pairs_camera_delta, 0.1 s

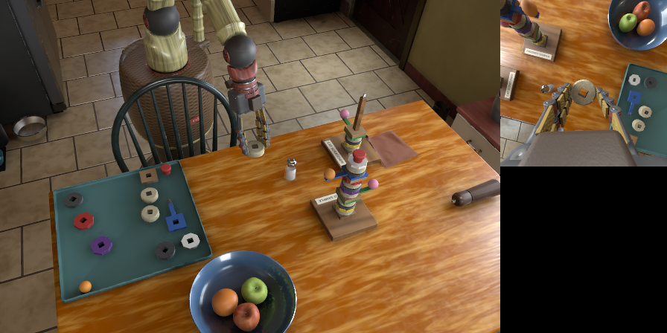R 11 -66 1248, 13 81 58, -79 44 -42, 53. Base. Camera 1130, 1 -68 -73

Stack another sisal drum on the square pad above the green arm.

position x=+45 y=-30 z=+9 rotation rx=+0.4 ry=-1.2 rz=-1.6 grip=-9
